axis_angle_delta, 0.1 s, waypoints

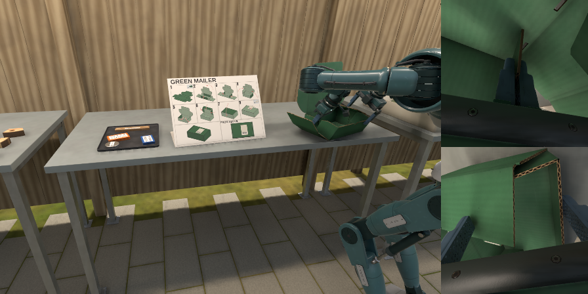R 406 -70 100, 51 0 -86, -86 0 -51, 109. L 504 114 48, 47 13 -88, -27 96 -1, 2. Base. Camera -339 1105 475, 79 -44 -42, -48 -88 1

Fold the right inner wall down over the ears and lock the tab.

right position: 1.2 0.1 -0.4; rotation: -0.05 0.99 -0.15 0.7; gripper: 10.9
left position: 0.0 0.2 -1.4; rotation: 0.13 0.98 -0.12 1.5; gripper: 0.0
base: 0.0 0.0 0.0
